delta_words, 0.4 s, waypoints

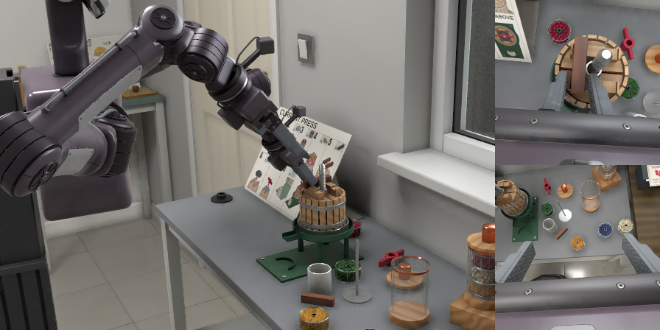R 35 334 1128, 54 77 35, 46 7 -88, 110. L 118 562 1541, 52 81 26, 45 0 -89, 27. Base. Camera 769, -2 32 95, 100 5 0

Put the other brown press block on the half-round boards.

R right 6 down 30 away 13 tipnear 1 ccw 3 tipleft 1 close 12 L left 24 up 19 away 2 tipaway 0 B500500500
